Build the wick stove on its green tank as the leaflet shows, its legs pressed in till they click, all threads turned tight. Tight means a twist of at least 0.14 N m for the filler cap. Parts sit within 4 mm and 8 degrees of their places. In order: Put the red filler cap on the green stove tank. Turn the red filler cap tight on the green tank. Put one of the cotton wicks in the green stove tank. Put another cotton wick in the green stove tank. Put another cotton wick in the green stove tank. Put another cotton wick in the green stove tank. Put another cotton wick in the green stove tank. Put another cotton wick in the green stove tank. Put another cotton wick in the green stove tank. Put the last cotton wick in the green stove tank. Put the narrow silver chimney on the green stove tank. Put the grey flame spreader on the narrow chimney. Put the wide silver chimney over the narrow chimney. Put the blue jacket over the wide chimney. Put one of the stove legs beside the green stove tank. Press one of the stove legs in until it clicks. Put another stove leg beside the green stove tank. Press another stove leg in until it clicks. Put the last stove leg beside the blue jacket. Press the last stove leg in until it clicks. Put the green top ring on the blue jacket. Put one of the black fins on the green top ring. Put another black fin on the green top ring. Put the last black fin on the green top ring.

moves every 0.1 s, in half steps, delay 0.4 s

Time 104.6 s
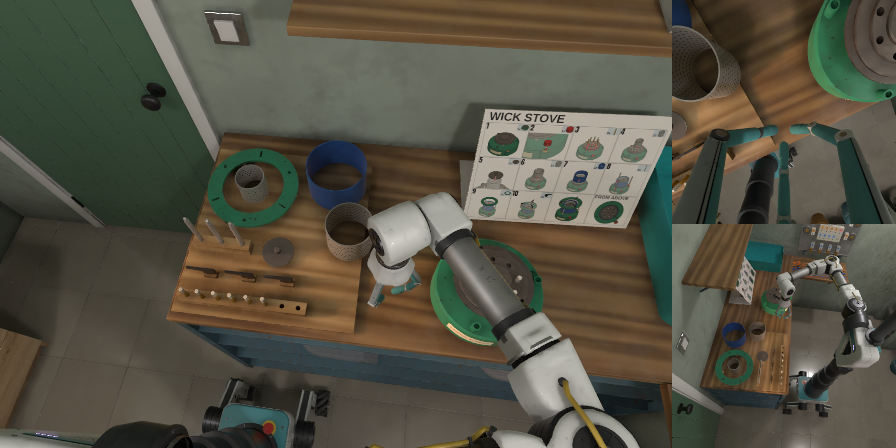C564 R512724321501600500542500409021t500483699i515508699m485508699e561640249

R338518496e446516628
R338518496
R338518496
R345524497
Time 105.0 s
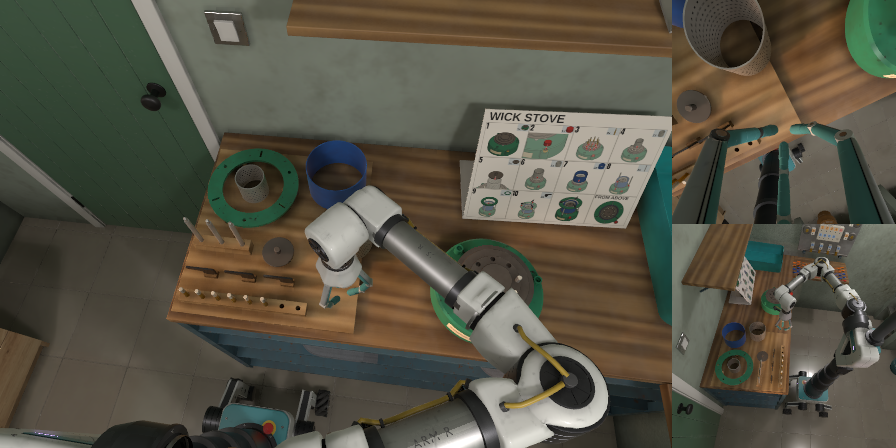C564 R488727322501600500542500409021t500483699i515508699m485508699e556642267

R356530497
R382532496
R409530497e440524562
R441522496e464514536
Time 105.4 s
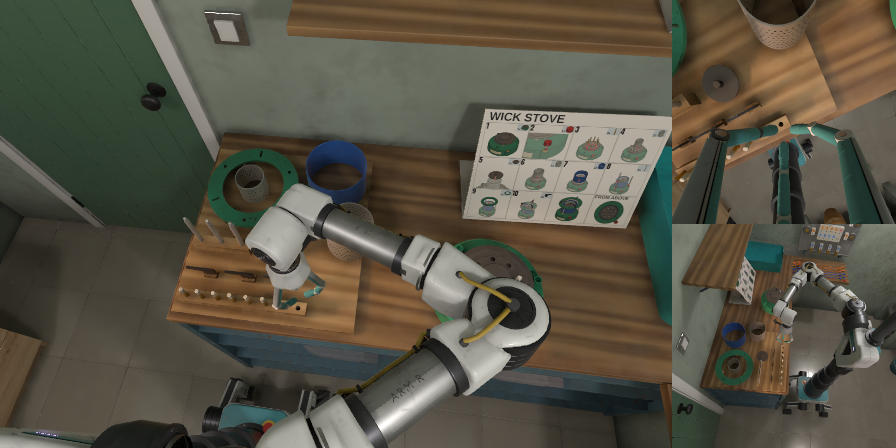C564 R464730322501600500543500410021t500483699i515508699m485508699e544645289

R465514496
hold
hold
hold
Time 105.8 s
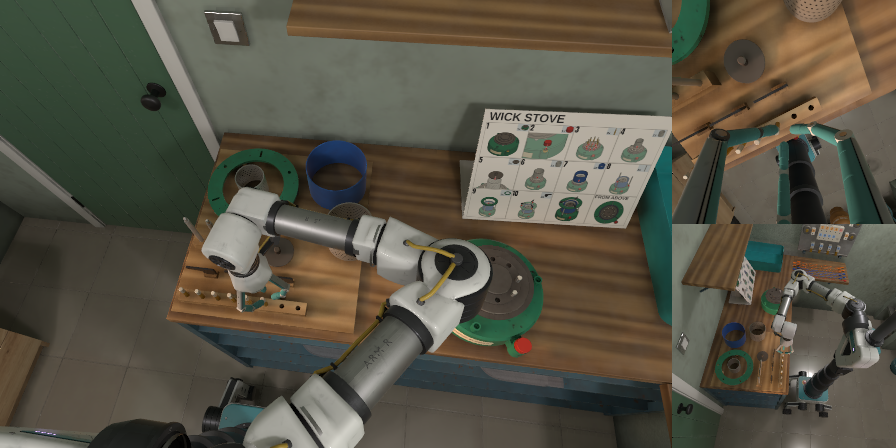C564 R449735322501600500543500409022t500483699i515508699m485508699e533649302

hold
hold
hold
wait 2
R499498498
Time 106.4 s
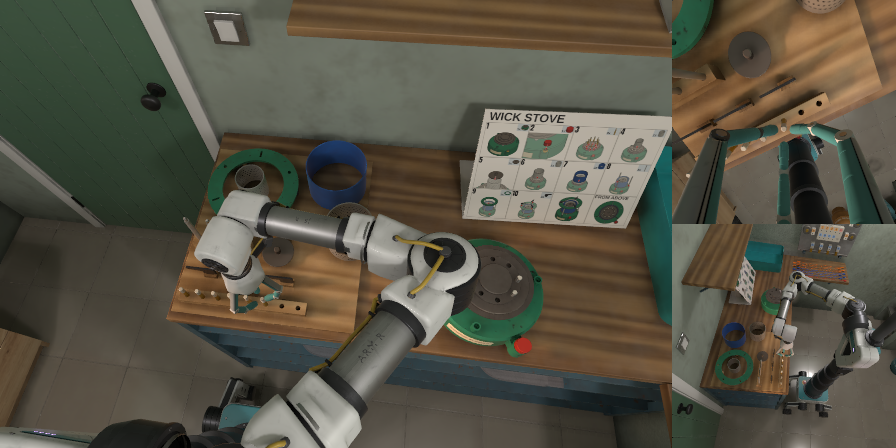C564 R447736322500600500542500409022t500483699i515508699m485508699e532649303

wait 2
R499512503
R500524504
R500534504
R501532502
R499530498
R497526499
R497518499
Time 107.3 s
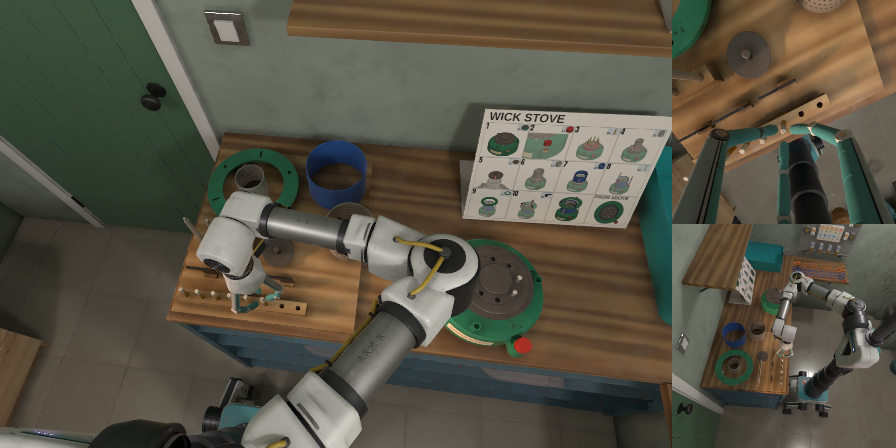C564 R447739323500600500543500409022t500483699i515508699m485508699e532651303

hold
hold
hold
hold
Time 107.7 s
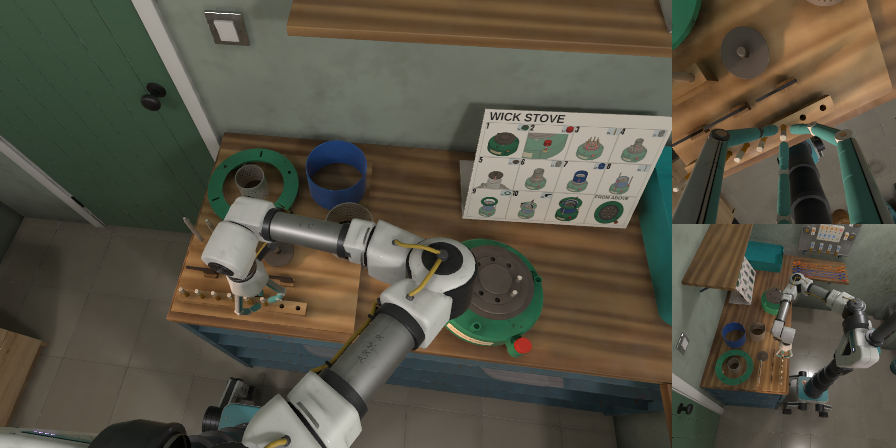C564 R447743323500600500542500409022t500483699i515508699m485508699e531653303

Rt500508500i492496500m507496500
hold
hold
hold
Rt500503500i497498500m504498500
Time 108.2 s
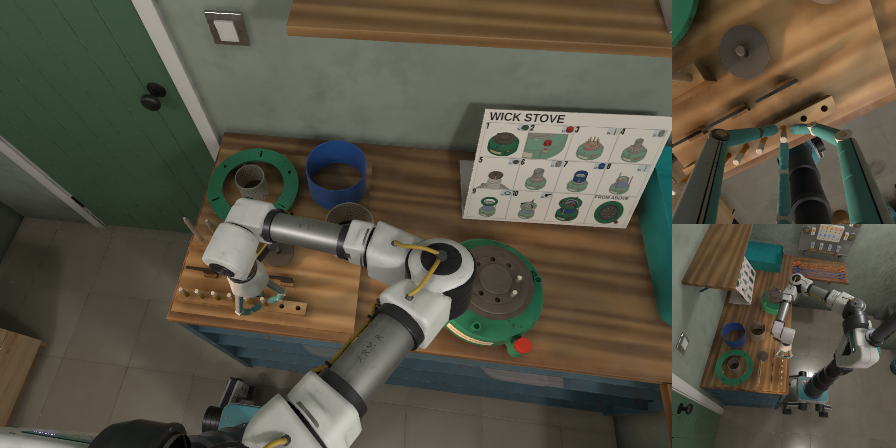C564 R447744323500600500542500409019t500485699i514508699m486508699e531654303

Rt500504500i496498499m506497499
Rt500505500i494497499m507496499
Rt500505499i493497498m508496498
Rt500505498i492496498m508495497
Rt500505497i492496497m509495495
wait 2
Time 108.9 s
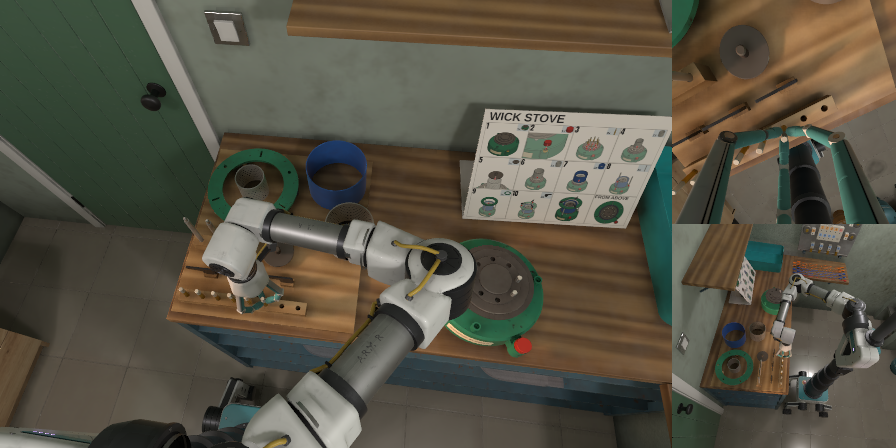C564 R447744323500600500542500409006t500491700i508505700m492505701e531653303

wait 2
R497476497
R497454497
R499434498
R502428499
R515432500
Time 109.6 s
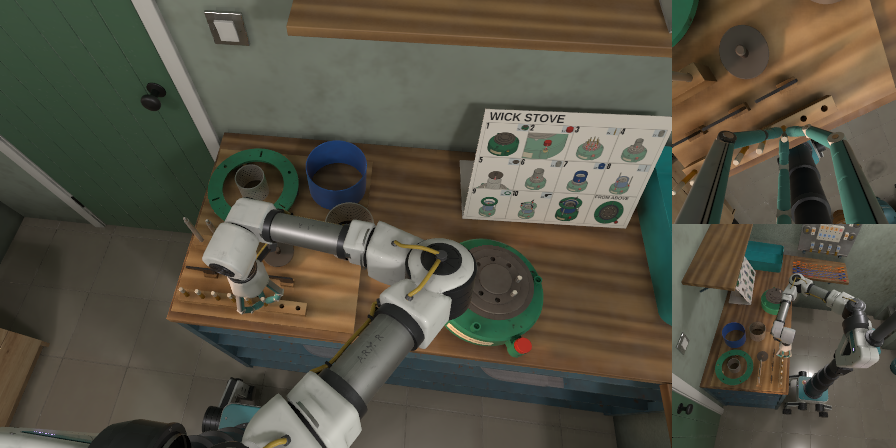C564 R447744323500600500542500409006t500491699i508505700m492505700e531653303

R533438500
R563440504
R593444506e576458420
R618446508
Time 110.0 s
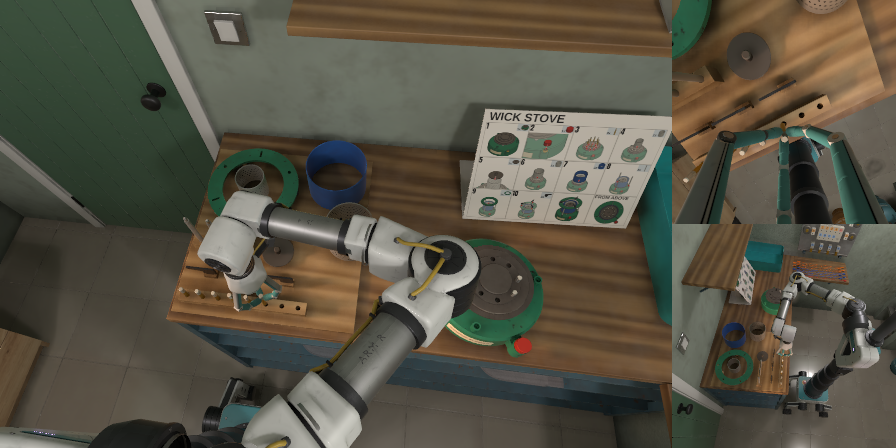C564 R448735323500600500542500409006t500491699i508505700m492505699e533649302

R631450509
R638454510
R643458510
R644464512
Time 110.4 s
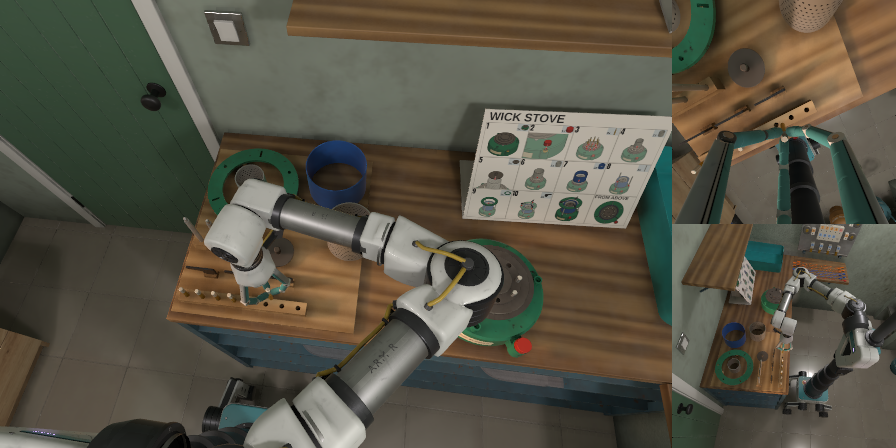C564 R458726324500600500542500409006t500491699i508505700m492505699e542643292

R645466511e553482380
R646468513
R646468513
R646472513
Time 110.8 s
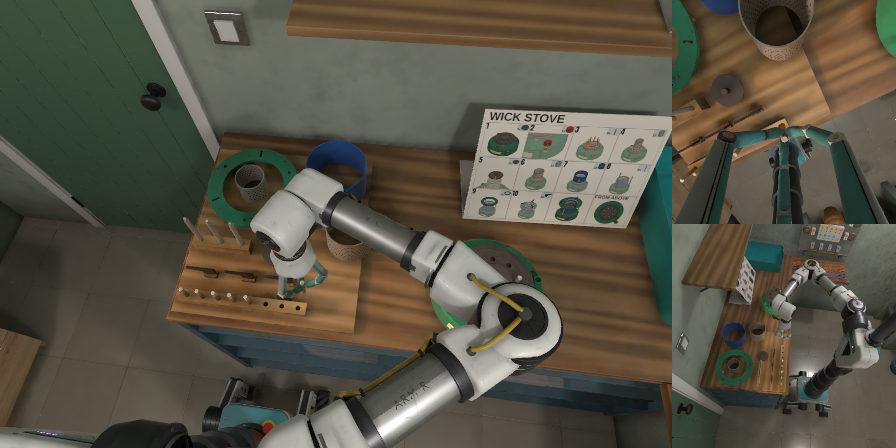C564 R479720325500600500542500409006t500491699i508505700m492505699e553640274

R646472513
R646472513
R646472513
R647474515
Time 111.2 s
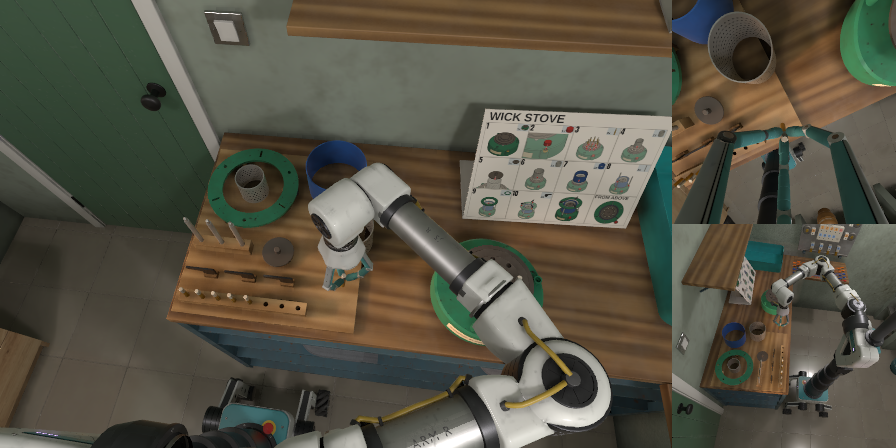C564 R501715327500600500542500409006t500491699i508505700m492505699e559638258

R647476515
R648476517
R648478517
R648478517
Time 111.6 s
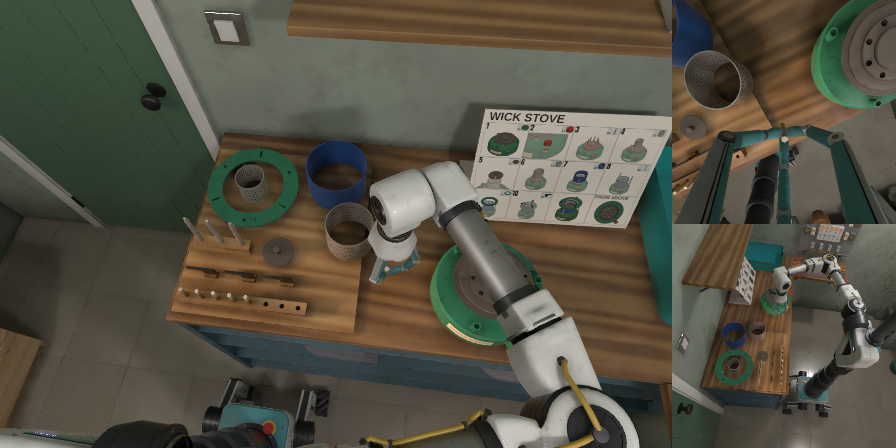C564 R524711329500600500543500409006t500491699i508505700m492505699e561638248

R648480517e502494499
R647484519e500494511
R645488520e498494525
R640498523e496498535
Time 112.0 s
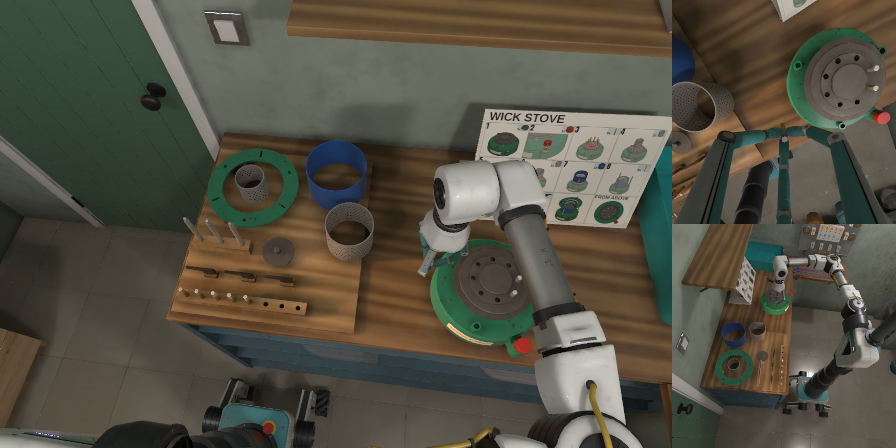C564 R547708332499600500542500409006t500491699i508505700m492505699e562638244

R631506522e495500542
R609514517e495502542
R585518512e494504536
R551520506e496506526
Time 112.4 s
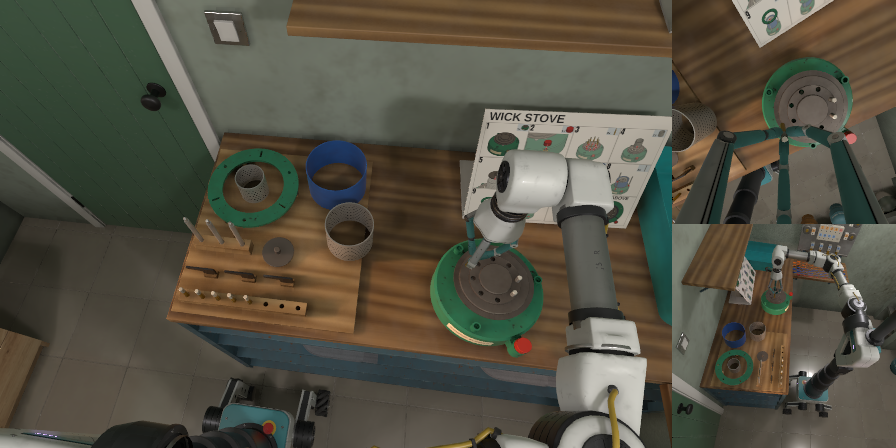C564 R570706335499600500543500409006t500491699i508505700m492505699e561637246

R525522502e497508517
R508518499e500506509
R499512498
hold
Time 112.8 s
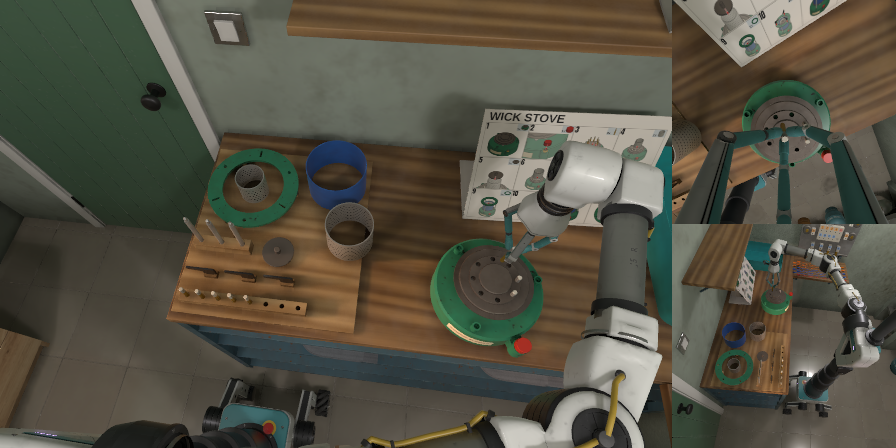C564 R587709338499600500543500409006t500491699i508505700m492505699e560637252

hold
hold
R497498497
hold
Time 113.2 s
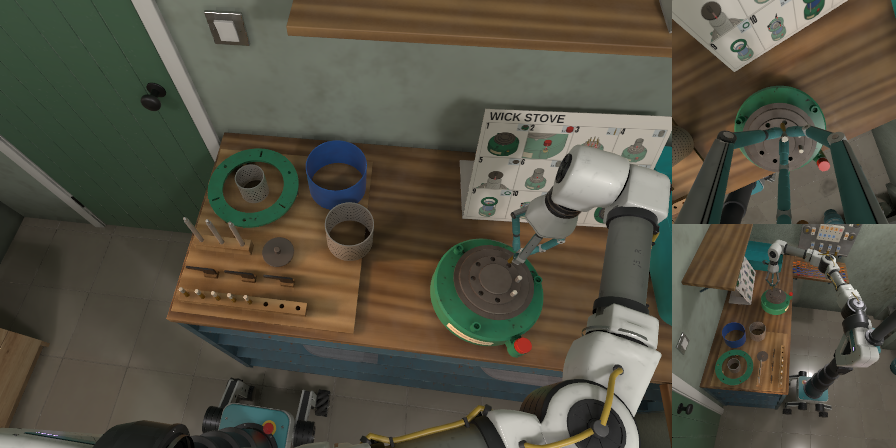C564 R589712338500600500543500409006t500491699i508505700m492505699e560637252

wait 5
R498504496
R501510493
R503518492
R501520493
R498522496
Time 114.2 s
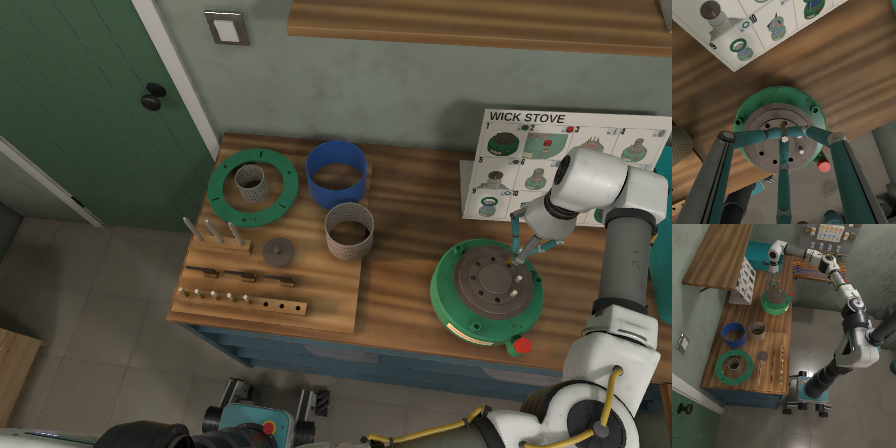C564 R589712338500600500542500409006t500491699i508505700m492505699e560637252

R497524497
R495532498
R493540499
R492544497
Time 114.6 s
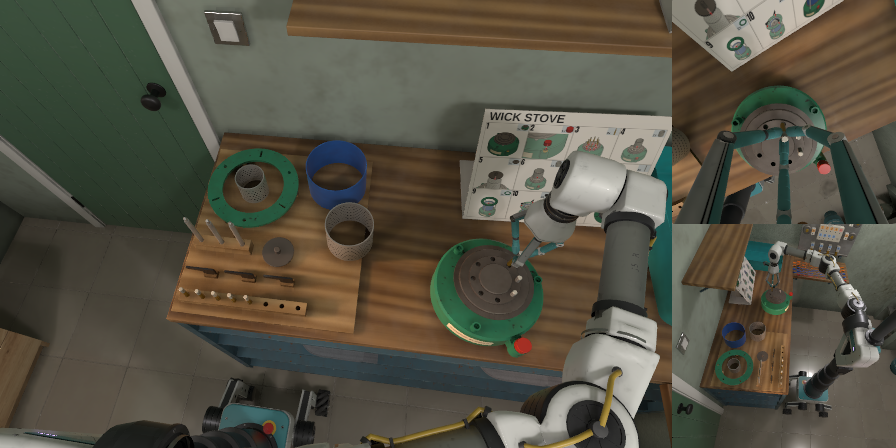C564 R590715337500600500542500409006t500491699i508505700m492505699e560638251

R492544497
R493532499
hold
hold
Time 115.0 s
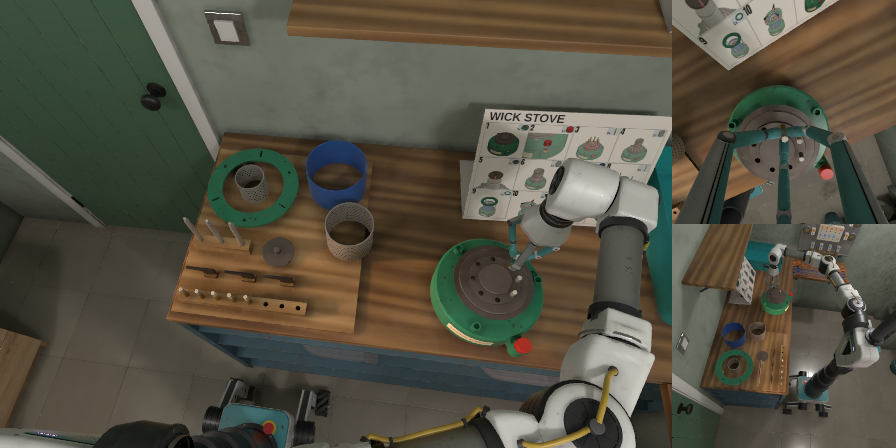C564 R589721337500600500542500409006t500491699i508505700m492505699e560640252

hold
hold
R497496497t500500501i499500499m501500500
Rt500500501i499500500m501500500
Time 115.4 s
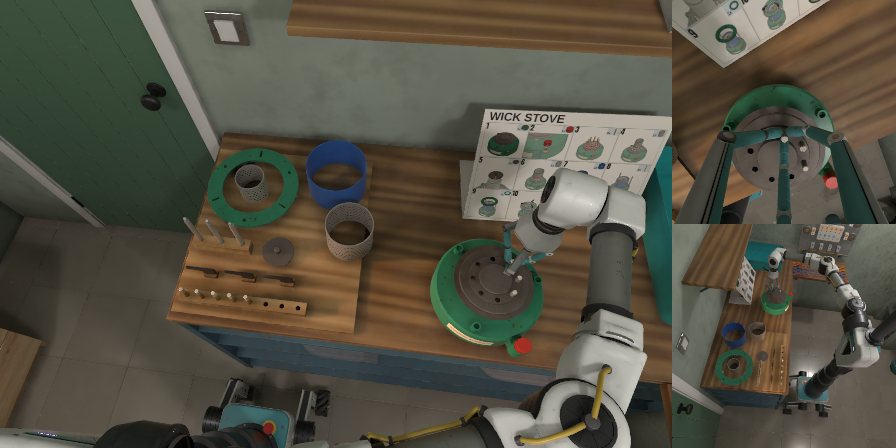C564 R589726337500600500542500409006t500491699i508505700m492505699e560641252

Rt500500499i501500500m499500500
R497494497t500499499i501500500m499500500
R495480498t500498499i501501499m499501499
R489466496t500497500i502501500m498501500
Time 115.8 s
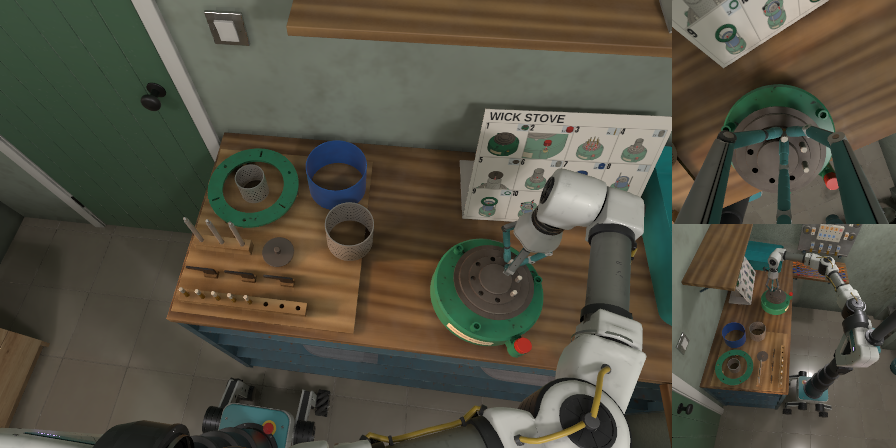C564 R589726337500600500542500409008t500490700i509505700m491505700e560641252

R473458494t500495500i505503500m495503500
R450458492t500495500i505503500
R418468489t500496500
R387476487
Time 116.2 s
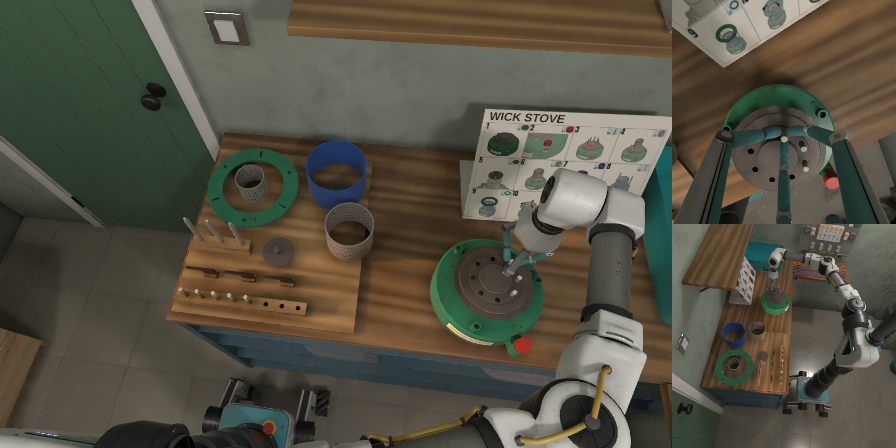C564 R588725337500600500543500409011t500488699i510506700m490506699e560640252

R362486485
R348492483
R342500481
R340504480
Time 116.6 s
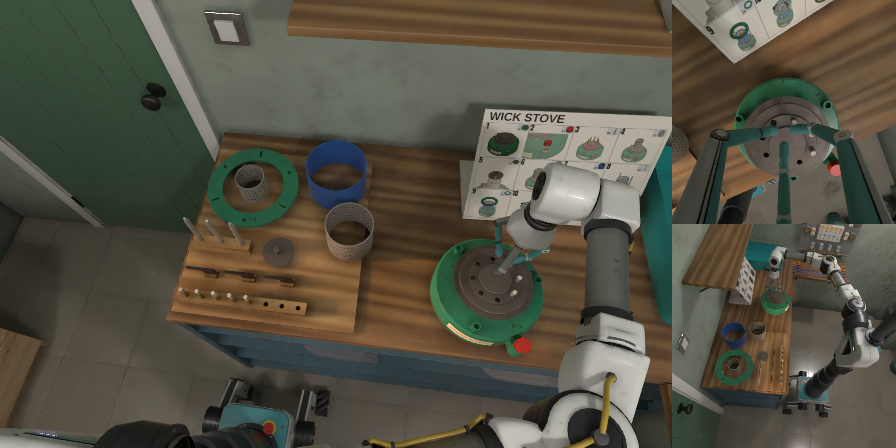C564 R579720336500600500542500409022t500483699i515509700m485509700e561639248

R340508480e501498506
R338510481
R338512481
R338514481
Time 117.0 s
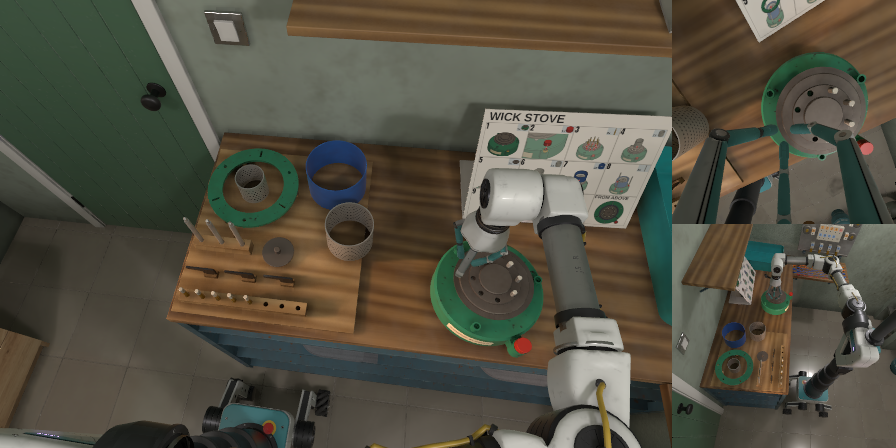C564 R556719334501600500542500409022t500483699i515509700m485509700e561639245

R340516480
R341514482
R341516482e484506566
R340516480e479504575
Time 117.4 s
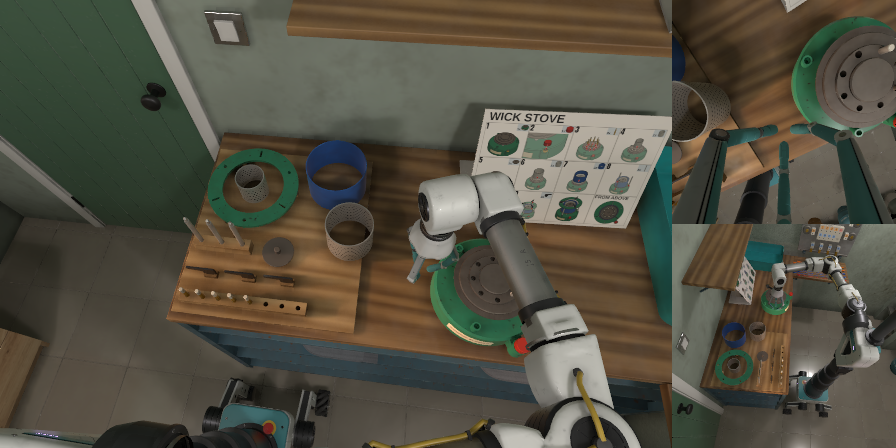C564 R532721332501600500542500409022t500483699i515509700m485509700e561639249

R340516480
R342516479
R340516480
R340516480
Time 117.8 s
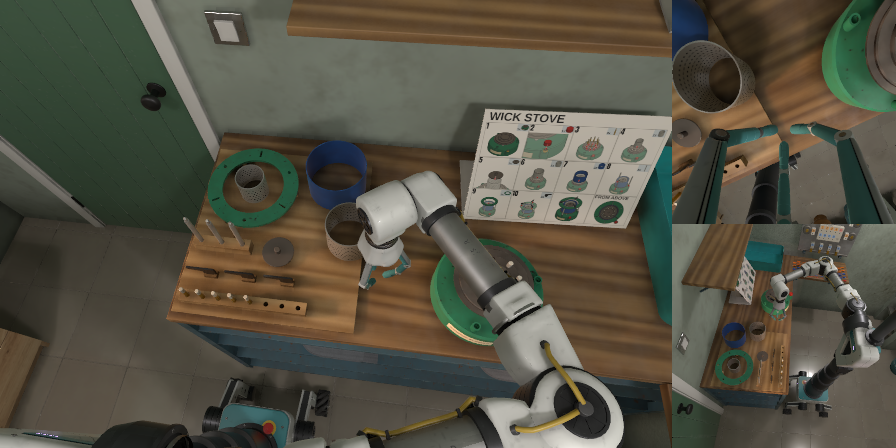C564 R508724330501600500542500409022t500483699i515509700m485509700e559640259

R340516480
R342514479e434518611
R341516477e422516614
R343518477
